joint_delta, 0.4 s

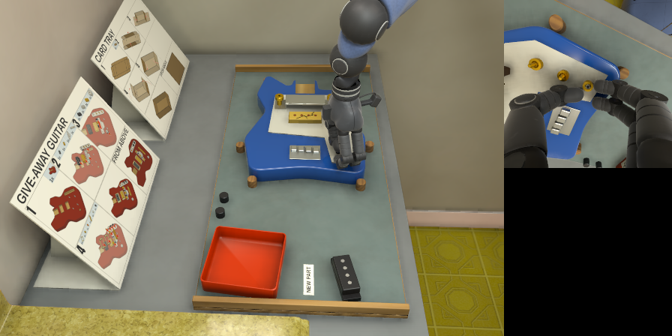R joints 119 40 -118 118 -72 16 40, 672 -209 63, -1 0 -100, -57 82 0, 13, tips 0 -18 157, 15 18 159, -15 18 159. Torso joints 545. Base. Camera 490 762 911, 29 -68 -67, -93 -35 -5

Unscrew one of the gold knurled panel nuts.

R499500500499501499499506t500496502i500503502m500502501 B500500500
